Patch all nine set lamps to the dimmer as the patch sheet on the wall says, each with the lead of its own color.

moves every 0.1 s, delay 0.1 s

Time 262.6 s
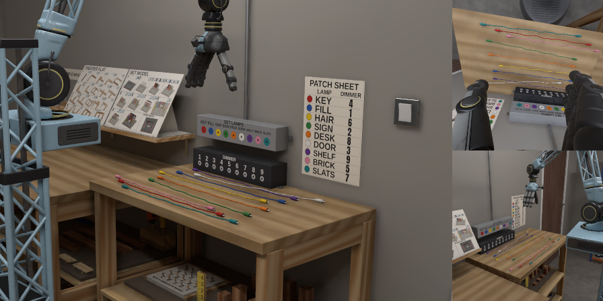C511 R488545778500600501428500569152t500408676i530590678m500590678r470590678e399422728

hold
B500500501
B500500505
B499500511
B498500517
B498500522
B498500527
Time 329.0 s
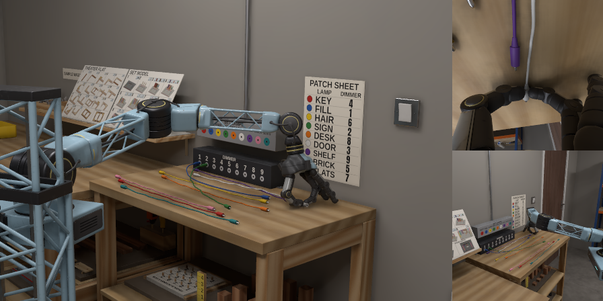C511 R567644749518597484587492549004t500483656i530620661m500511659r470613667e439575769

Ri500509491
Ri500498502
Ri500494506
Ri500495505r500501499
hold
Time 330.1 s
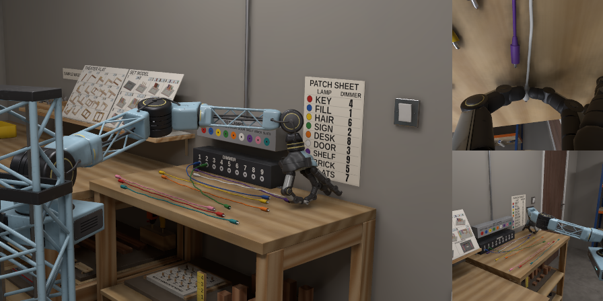C511 R567640749518597483587493549004t500484657i530626655m500511660r470625656e439574769

R505460467495499497500e500485496
R506468452493498496500e500490497
R508475444492499495500e501492497
R508476443492499495500e502495497
R508477443492498495500e504498497
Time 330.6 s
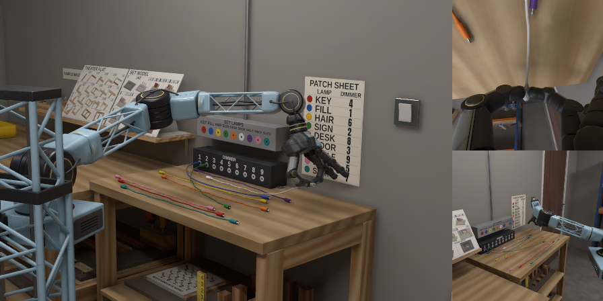C511 R569621729524594475586492551004t500484657i530626655m500511660r470625656e439567767

R509477443491498494500e505500497
R509477442491499494500e506498495
R508477442491499494500e508497494
R508477441491499494500e509497493
R508477443492498494500e509498493
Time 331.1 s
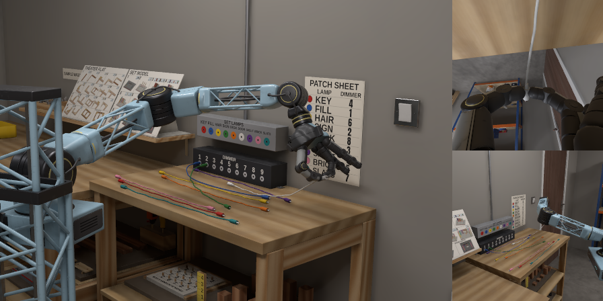C511 R574607694535585461583492555004t500484657i530626655m500511660r470625656e443564763

R509477443492498494500e511497491
R509476442492498494500e512496490
R506476443492498493500e511492489
R502477448494496494500e506488490
R488482475500490497500e491477497
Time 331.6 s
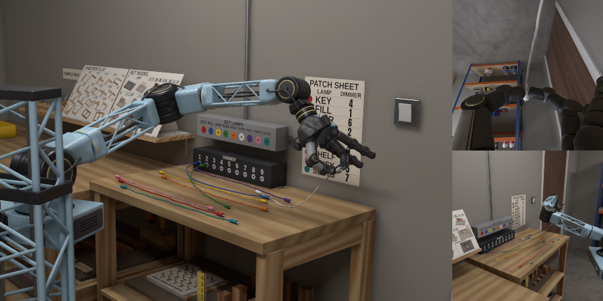C511 R577594663545575451580491560004t500484657i530626655m500511660r470625656e449559757

R474489503505485501500e473460501
R467491519508482503500e463447499
R465493524510481505500e464444492
R465494526510481506500e465445487
R463494529510480507500e467448482
